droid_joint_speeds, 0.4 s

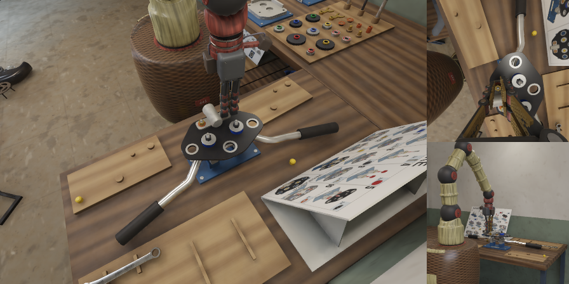R joints 1 -6 35 113 -1 38 99, 438 -12 992, -1 -1 -100, 98 -18 -1, 13. Torso joints 245. Camera 807 -197 1422, -54 20 -82, 43 90 -7

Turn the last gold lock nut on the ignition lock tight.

[0.00, -0.01, 0.00, 0.01, 0.00, -0.01, -0.31, 0.79, 0.000]
